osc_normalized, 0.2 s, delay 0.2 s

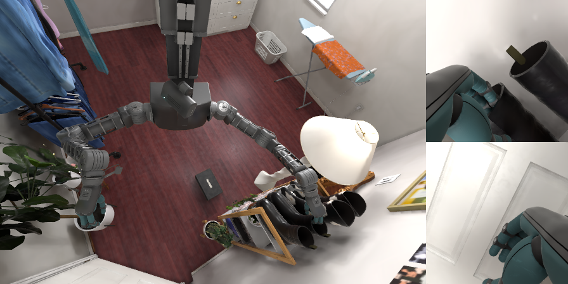R 579 -355 1374, 47 3 -88, 84 -33 44, 31, tips 15 24 124, 23 70 125, 6 70 125, -10 40 67. L 716 585 1296, 39 26 -88, -89 -12 -43, 28, tips 15 -26 124, 23 -69 125, 6 -68 125, -10 -40 66. Base. Camera 653 -65 2167, -39 22 -89, 15 97 17

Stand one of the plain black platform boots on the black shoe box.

[0.000, 0.000, 0.000, 0.000, 0.000, 0.000, 0.34, 0.000, 0.000, 0.000, 0.000, 0.000, 0.000, 0.000, 0.000, 0.000, 0.000, 0.000, 0.000, 0.000, -0.002, 0.001, 0.000, 0.000, 0.000, 0.46, 0.000, 0.034, 0.004, -0.001, 0.015, 0.000, 0.000, 0.002, 0.007, 0.000, 0.000, 0.007, 0.000, 0.000, 0.000]
